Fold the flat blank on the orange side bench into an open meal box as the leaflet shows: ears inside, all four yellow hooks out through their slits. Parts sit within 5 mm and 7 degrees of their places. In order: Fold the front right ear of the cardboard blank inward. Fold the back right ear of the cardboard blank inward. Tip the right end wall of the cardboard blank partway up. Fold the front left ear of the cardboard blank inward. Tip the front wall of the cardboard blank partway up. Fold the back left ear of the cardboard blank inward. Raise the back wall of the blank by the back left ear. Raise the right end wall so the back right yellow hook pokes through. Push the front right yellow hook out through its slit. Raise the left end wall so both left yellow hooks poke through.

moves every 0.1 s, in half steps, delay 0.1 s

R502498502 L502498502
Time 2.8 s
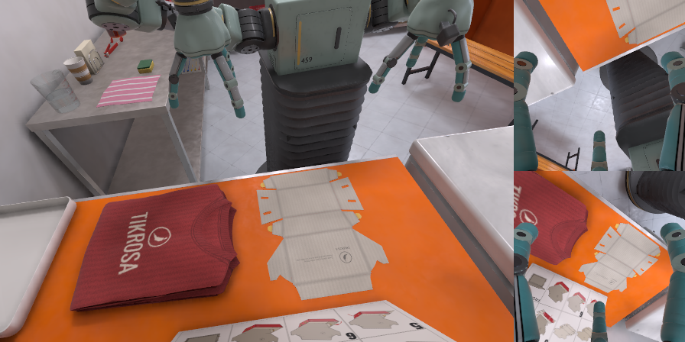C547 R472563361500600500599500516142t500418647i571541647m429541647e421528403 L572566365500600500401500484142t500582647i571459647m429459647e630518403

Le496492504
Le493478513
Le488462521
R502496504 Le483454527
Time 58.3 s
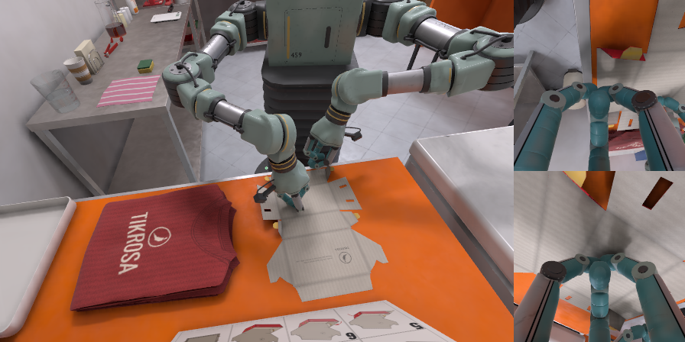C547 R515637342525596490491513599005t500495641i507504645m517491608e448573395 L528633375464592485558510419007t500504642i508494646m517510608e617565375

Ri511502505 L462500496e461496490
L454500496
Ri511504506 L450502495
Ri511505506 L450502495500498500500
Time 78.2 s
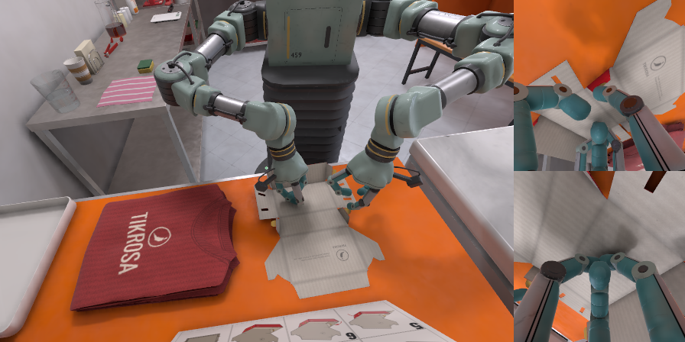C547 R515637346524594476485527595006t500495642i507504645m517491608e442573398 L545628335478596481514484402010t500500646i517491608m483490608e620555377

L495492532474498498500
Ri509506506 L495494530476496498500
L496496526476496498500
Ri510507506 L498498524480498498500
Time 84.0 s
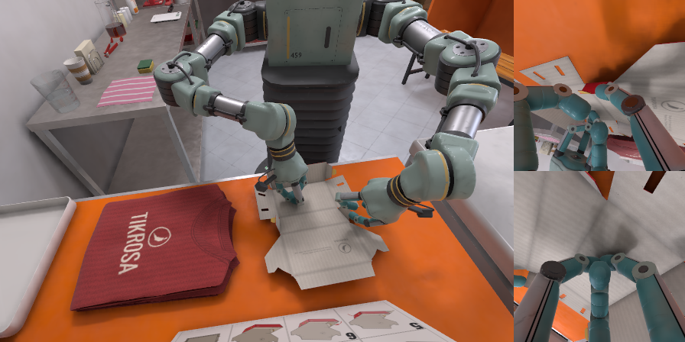C547 R515637346524594477485527595006t500495642i507504645m517491608e442573397 L546629331471592526519532407011t500503648i517491608m483490608e604563372

L495496514492500499500t500494497
Ri508503505 Lt500494497
Ri507503505
L497504508
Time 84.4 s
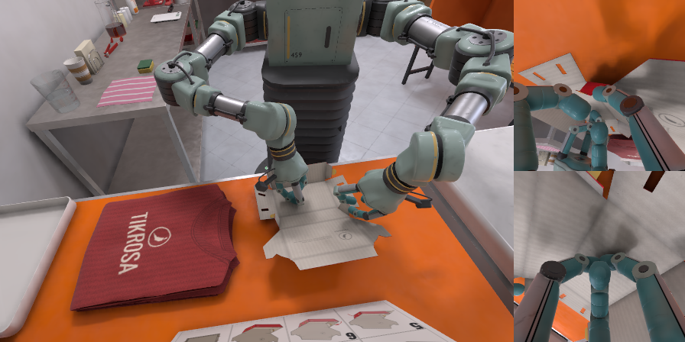C547 R515637346524594477485527595006t500495642i507504645m517491608e442573397 L545628331471593522519528406011t500498645i517491608m483490608e606562373

Ri507502505
Lt500499500
Lt500500501
Ri508502505 Lt500501501
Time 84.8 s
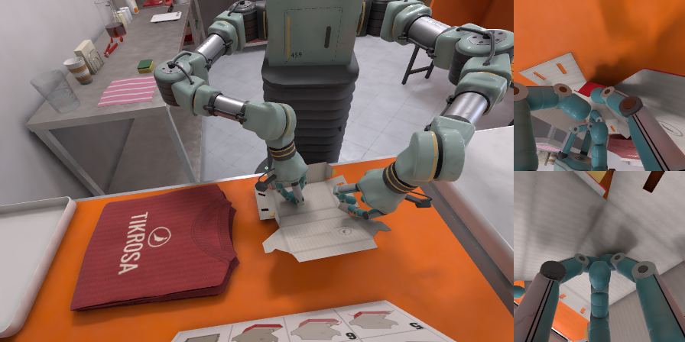C547 R515637346524594477485527595006t500494642i507504645m517491608e442573398 L545628332471593522519528406012t500497645i517491608m483490608e606562373

Ri508503505 L497502514490502497500
L498496524476502494500t500502501
Ri509503505 L495492532463502492500e551462513
L494490538457504492500e551460515
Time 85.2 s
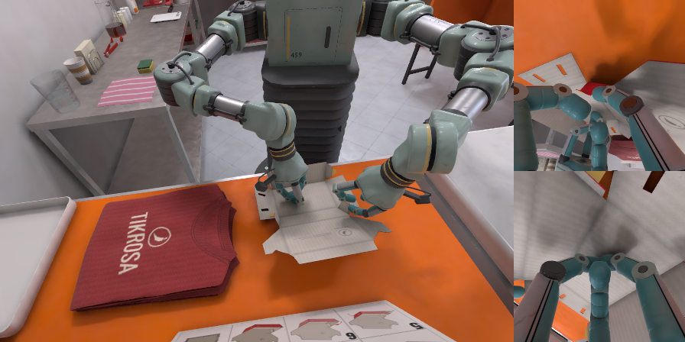C547 R515637346524594477485527595006t500494642i507504645m517491608e442573398 L545627333474596512519517403010t500500647i517491608m483490608e612558374

L492492537454504494500t500499500
L492496537454506494500
L492500537452504494500
L492502537454502494500
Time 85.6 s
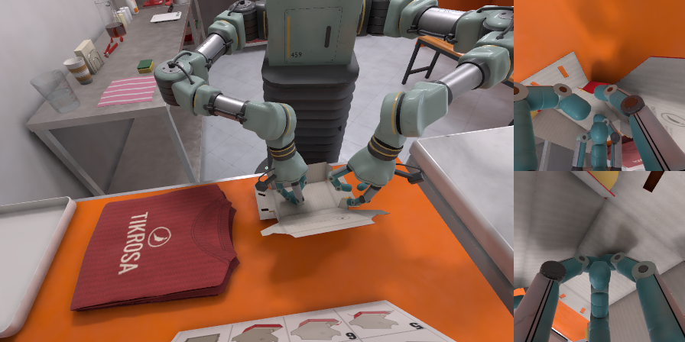C547 R515637346524594477485527595006t500494642i507504645m517491608e442573398 L545625337478596486517489402010t500502648i517491608m483490608e619552377

Ri509504505 L492504537456500494500t500497499
L493508533462498494500
L495510528470498495500t500497499
Ri508504505 L496510522476498498500t500498499
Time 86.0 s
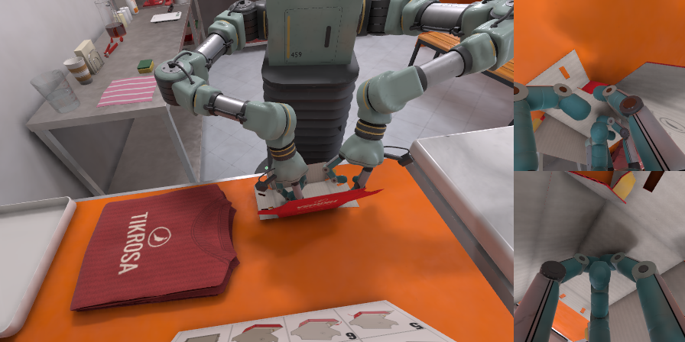C547 R515637346524594476485527595006t500494642i507504645m517491608e442573397 L544625342481591463517466408010t500499647i517491608m483490608e620548378

L497510514
hold
Ri507505505 Lt500501501
L500508502500500500500t500502501
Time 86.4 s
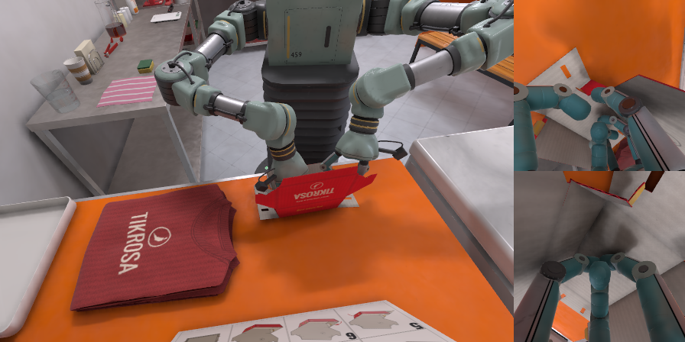C547 R515637346524594476485527595006t500494642i507504645m517491608e442573397 L544625343482588457517460410011t500497645i517491608m483490608e620548378

Lt500503502
Ri507504505
Lt500504502
R502514502 Lt500504502
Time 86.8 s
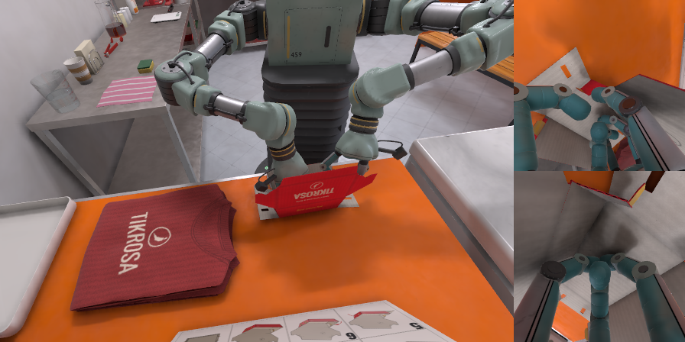C547 R515637346524594476485527595006t500494642i507504645m517491608e442573397 L544625343482588457517460410011t500498645i517491608m483490608e620548378

R502510502 Lt500504502
R504504502 L500508500502500500500
R504500502 L500508500
R502498502i508504505 L500506500504500500500
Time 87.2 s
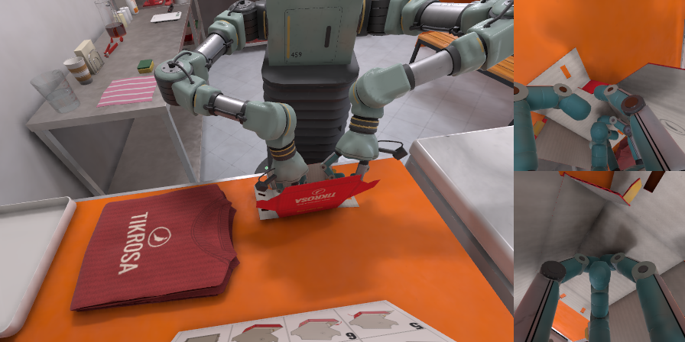C547 R515637346524594477485527595006t500494642i507504646m517491608e442573397 L544625343482588457518460410011t500502647i517491608m483490608e620548378

R502494502i508504505 L498506500t500500501
R500490502i509504505 L498506500t500499500
R500482502i508504504 Lt500498500
R498472504500504500500 Lt500496499
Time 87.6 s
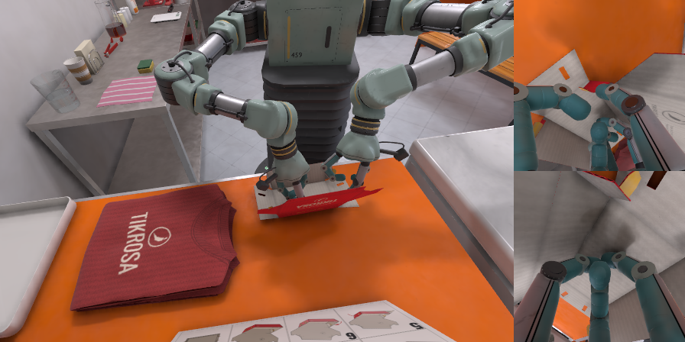C547 R516635346523594477485527595009t500496641i512506649m517491608e443572397 L544625342482589458518461410012t500504648i517491608m483490608e620548378

R493458507502512496500i502501500
R481446508507526493500i496498497 Lt500495498
R459436504513540487500i494497497 L499508506
R438436498516550483500i495498498 Lt500496498
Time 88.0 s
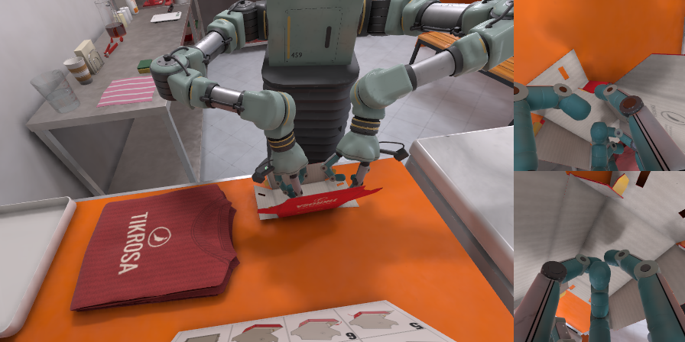C547 R514629347524594477494525597009t500496641i513507649m517491608e441569398 L544625342482589457518460410010t500502648i517491608m483490608e620548378

R419444484518556482500 Lt500496498
R410460474518558482500i498499499 Lt500497498
R409482461520558482500
R418500456520556482500
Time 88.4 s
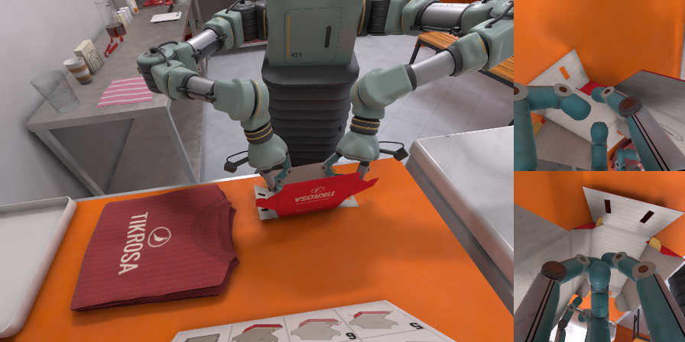C547 R501621344526594478527515595007t500496641i509506647m517491608e433566403 L544625343482589458518461410011t500497645i517491608m483490608e620548378

R439514460515548485500 Lt500502501
R465518469511536489500
R484514482507520495500 Lt500504502
R495506491
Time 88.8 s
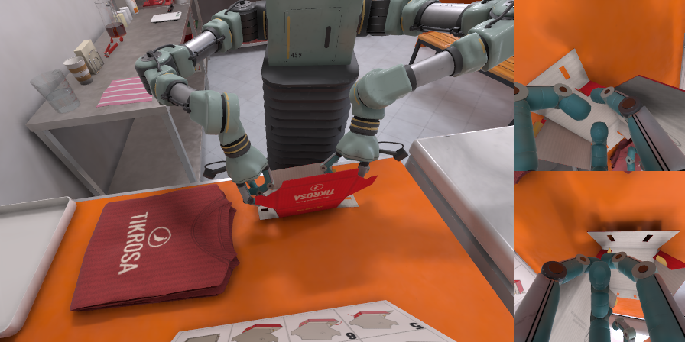C547 R491623337529594480553502585007t500496641i509505647m517491608e431570405 L544625343482589458518461410011t500497645i517491608m483490608e620548378

Lt500504503
hold
Lt500503502
Lt500501501
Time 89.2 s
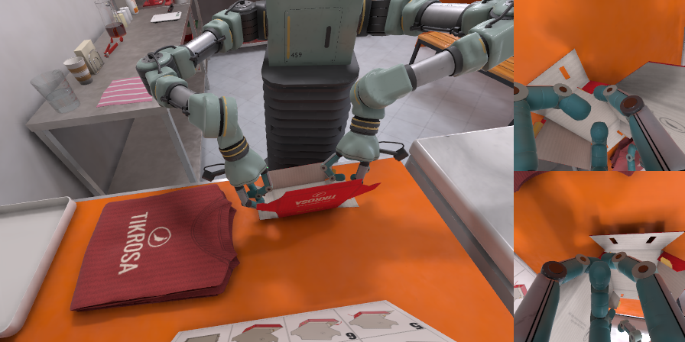C547 R491623337529594480553502584007t500496641i509505647m517491608e431570405 L544625342482589458518461410010t500501647i517491608m483490608e620548378

hold
R502498502 Lt500498499
hold
R502496502 Lt500496498
